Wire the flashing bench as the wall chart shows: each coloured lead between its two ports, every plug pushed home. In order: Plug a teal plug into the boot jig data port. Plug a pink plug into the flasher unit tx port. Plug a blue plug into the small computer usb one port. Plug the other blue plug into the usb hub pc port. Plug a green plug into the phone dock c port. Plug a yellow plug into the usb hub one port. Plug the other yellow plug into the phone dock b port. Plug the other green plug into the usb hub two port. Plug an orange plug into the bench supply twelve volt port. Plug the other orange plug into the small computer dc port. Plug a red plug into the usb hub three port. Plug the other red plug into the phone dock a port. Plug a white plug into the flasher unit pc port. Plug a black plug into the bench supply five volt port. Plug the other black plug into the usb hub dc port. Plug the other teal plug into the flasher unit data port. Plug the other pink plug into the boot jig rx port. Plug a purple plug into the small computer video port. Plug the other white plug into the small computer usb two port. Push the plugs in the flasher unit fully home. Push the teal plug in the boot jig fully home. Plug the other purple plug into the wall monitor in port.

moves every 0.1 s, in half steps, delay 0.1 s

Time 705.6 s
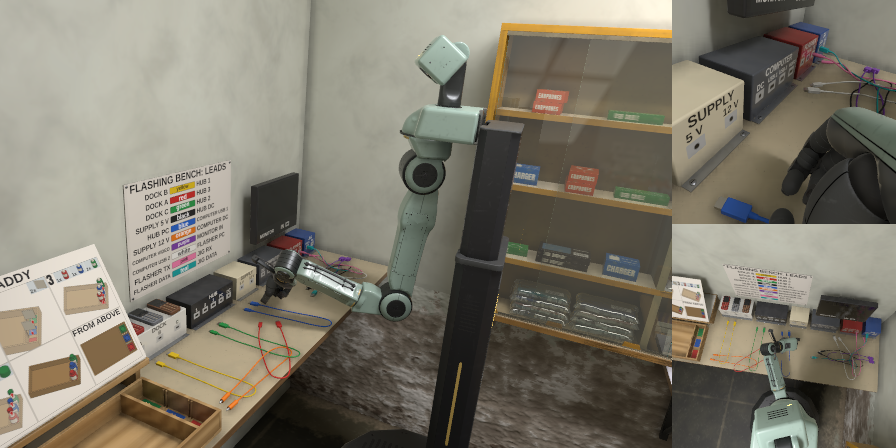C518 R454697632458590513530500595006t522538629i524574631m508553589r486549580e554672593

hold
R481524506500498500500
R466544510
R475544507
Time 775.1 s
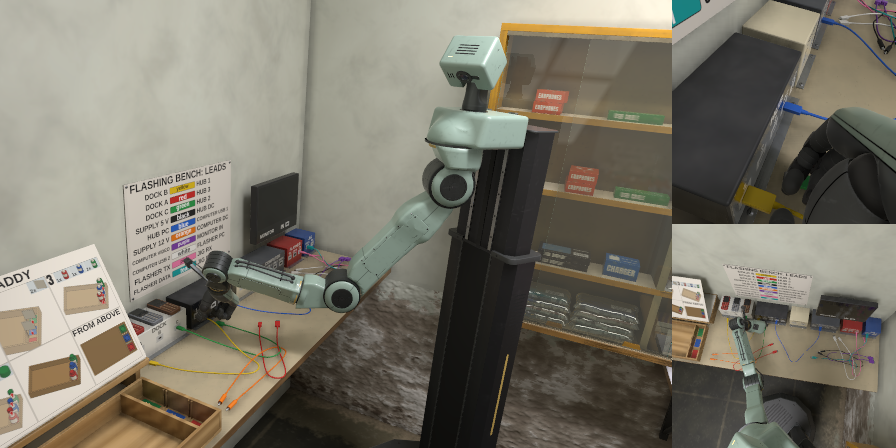C518 R413696590457590499545523586006t522538629i524575630m507552590r486548580e512651562

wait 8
Rt500499500i500501500
Rt500498500i499502500
hold
R502490499
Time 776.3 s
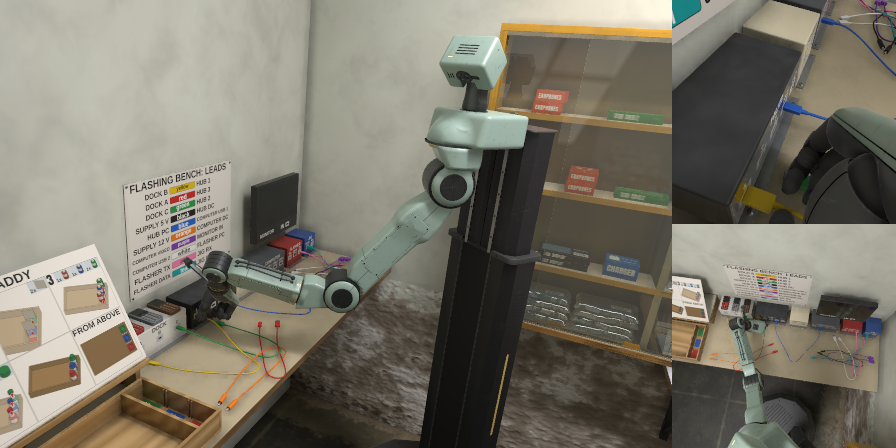C518 R413696590457590499545523586007t522538629i524575631m507552590r486548580e512651562

R504476499
R513462494
R525450486
R523438487
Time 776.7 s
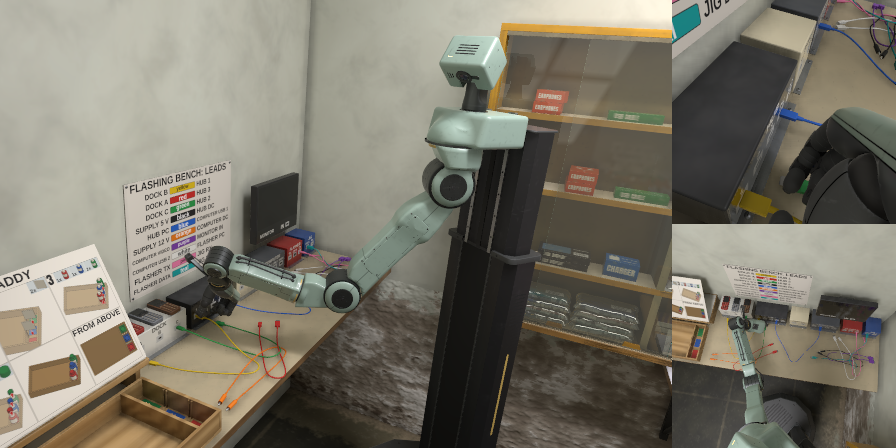C518 R414692589457590498545523586009t522536629i523576631m507552590r486548580e512652562

R511424495
R502440499
R498472501
hold
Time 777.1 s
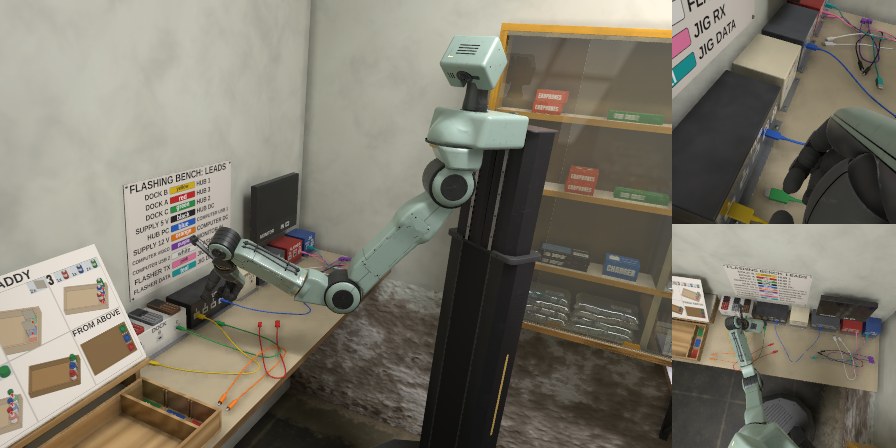C518 R417678588457590498545523586009t522536629i523576631m507552590r486548580e512651561

hold
hold
B504500500
B515500500
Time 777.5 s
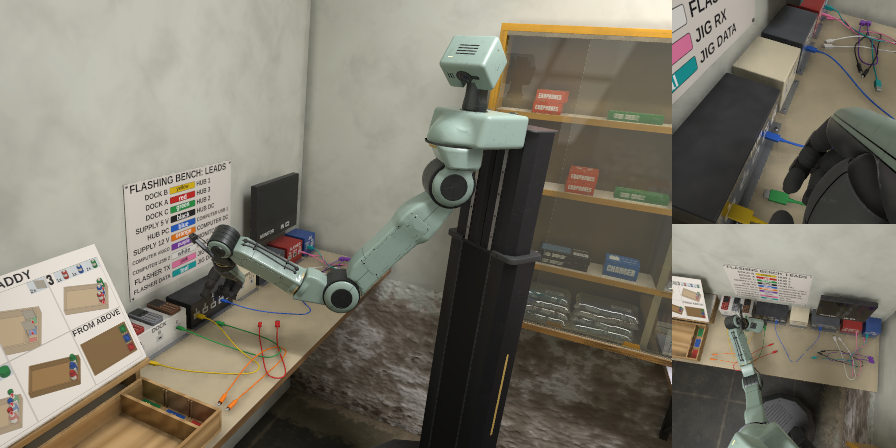C518 R417677588457590499545523586009t522536629i523576631m507552590r486548580e511651561

B527500501
B531500501
B525500501
B512500501
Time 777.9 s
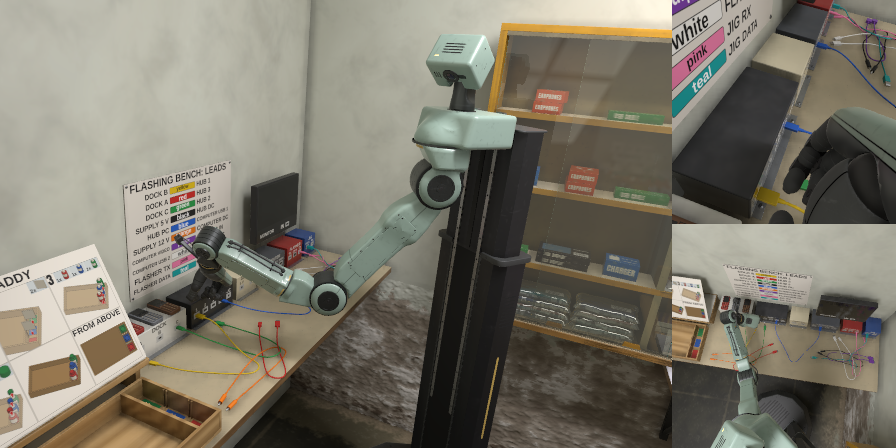C518 R407677582457590499545523586009t522536629i523576631m507552590r486548580e503651557

hold
hold
hold
hold
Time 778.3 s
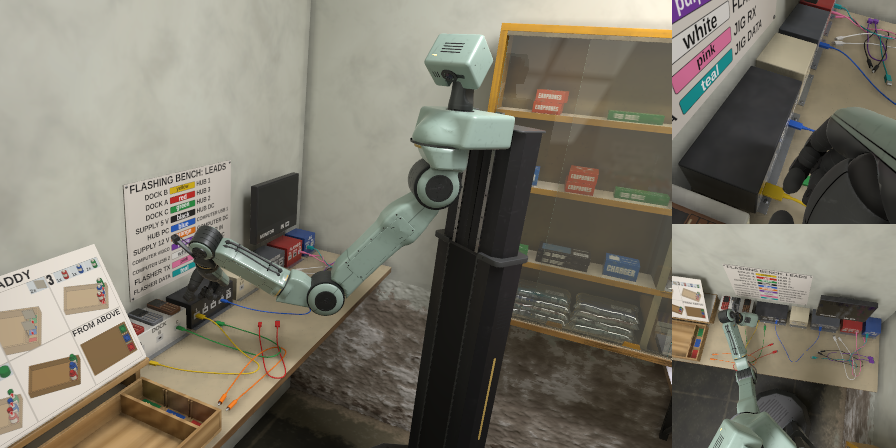C518 R407676582457590498545523586009t522536629i523576631m507552590r486548580e500651555

hold
hold
hold
R497516455506492498500
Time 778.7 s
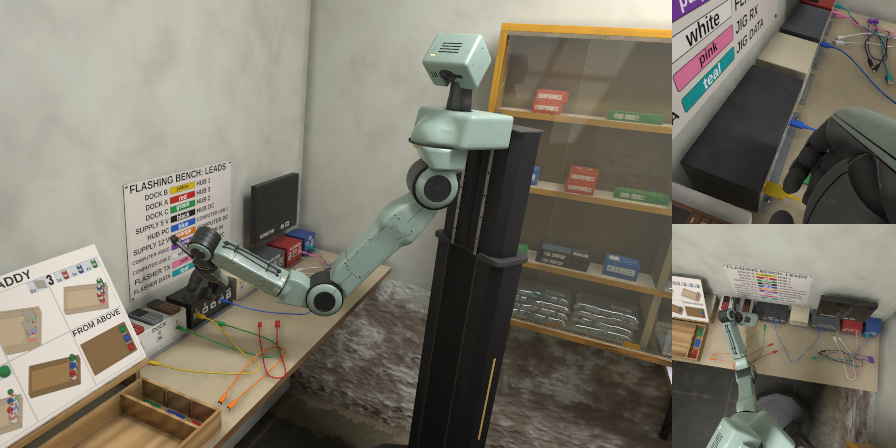C518 R406677582457590499545523586009t522536629i523576631m507552590r486548580e500651555

R492536409514484498500
R492542390516482499500
R495538391516480499500
R496536395516480499500
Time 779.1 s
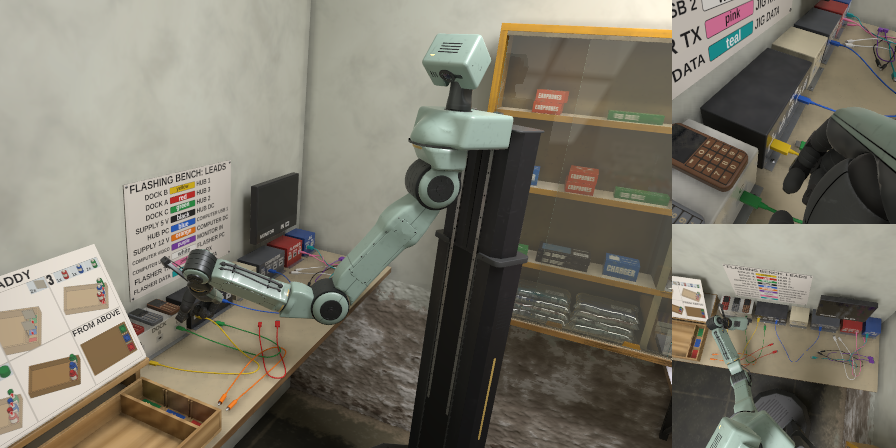C518 R405684563458591503535514593009t522536629i523577631m507552590r486548580e503653547

R492540398515482500500
R493552406515482500500
R495558420513482500500
R499538454506488500500
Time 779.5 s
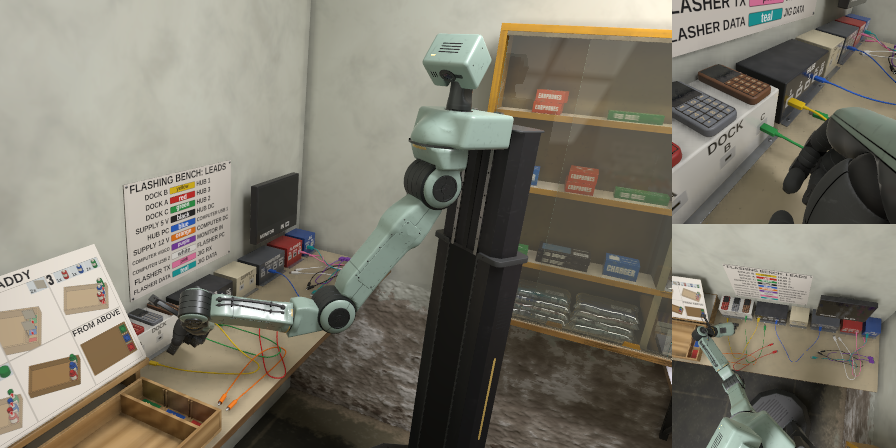C518 R404694542458590508522502598009t522536629i523577631m507552590r486548580e506653537

R500510487
hold
hold
hold
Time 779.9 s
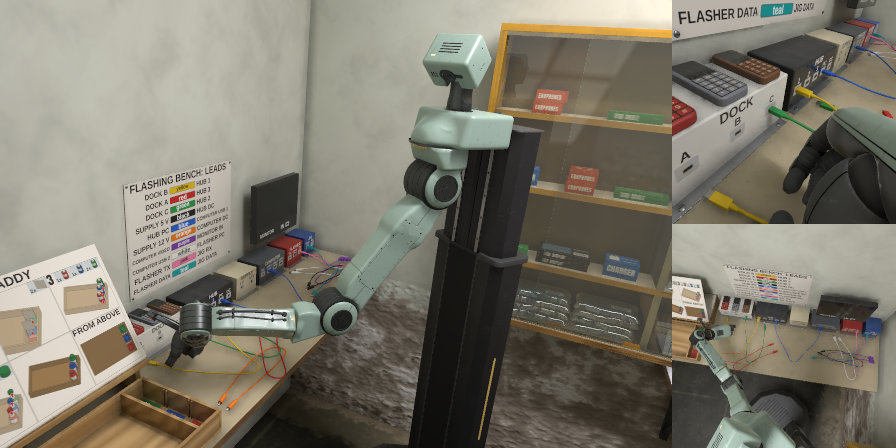C518 R404697538457590508518500598009t522536629i523577631m507552590r486548580e507653534

hold
R500500500
hold
hold
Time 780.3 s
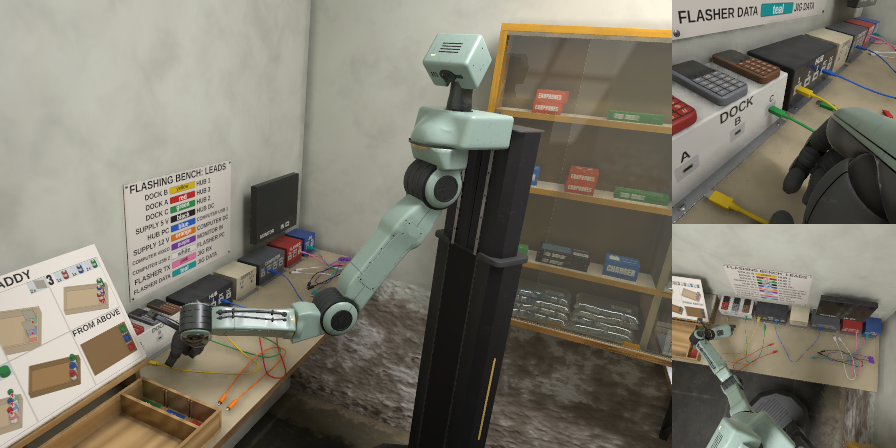C518 R404697538457590508518500598009t522536629i523577631m507552590r486548580e507653534

hold
hold
hold
hold
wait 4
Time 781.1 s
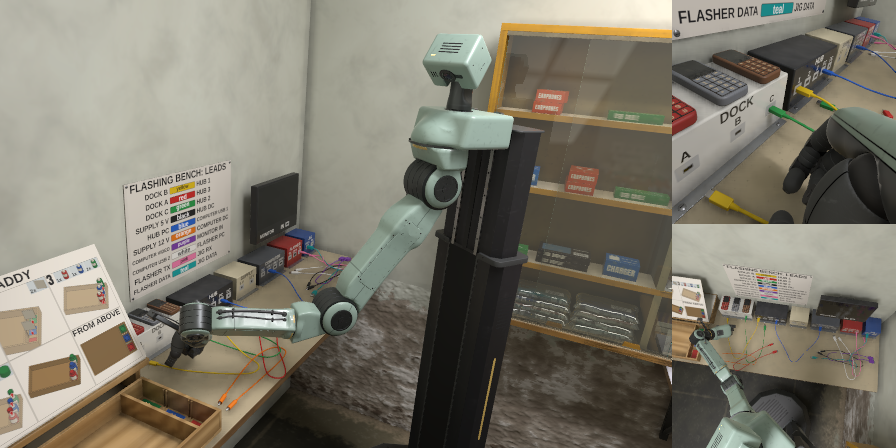C518 R404697538457590508518501598009t522536629i523577631m507552590r486548580e507653534

hold
hold
R480500510501480502500
R463502517502464501500
R473500514502474499500
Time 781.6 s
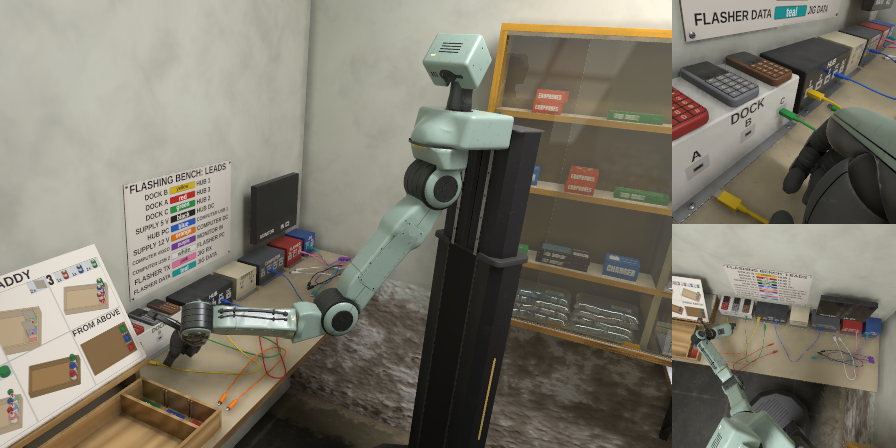C518 R401697540456590504509500600009t522536629i523577631m507552590r486548580e508654535

hold
hold
hold
hold
